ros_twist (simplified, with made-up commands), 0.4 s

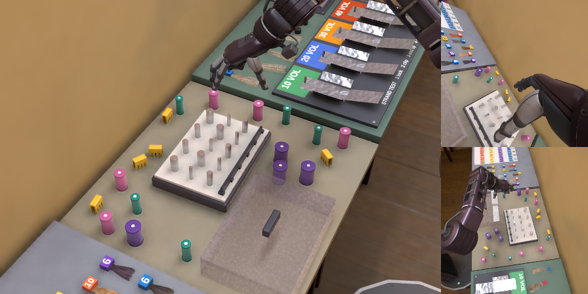R 536 -113 325, 0 0 -100, 100 0 0, 81, tips 13 -11 103, 20 89 104, 5 90 105, -9 34 55, -18 32 50. Base. Camera 508 801 1049, 5 -71 -70, -100 -7 -1

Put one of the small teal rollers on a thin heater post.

twist: {linear: {x: 0.002, y: 0.003, z: -0.001}, angular: {x: 0.00, y: 0.00, z: 0.00}}
gripper: {position: 0.081}
thumb: {thumb_x: 0.000, thumb_y: 0.000, thumb_z: 0.000}
index: {index_x: 0.000, index_y: 0.000, index_z: 0.000}
middle: {middle_x: 0.000, middle_y: 0.000, middle_z: 0.000}
ring: {ring_x: 0.000, ring_y: 0.000, ring_z: 0.000}
little: {little_x: 0.000, little_y: 0.000, little_z: 0.000}
cmd_vel: {linear: {x: 0.083, y: 0.156}, angular: {z: 0.060}}
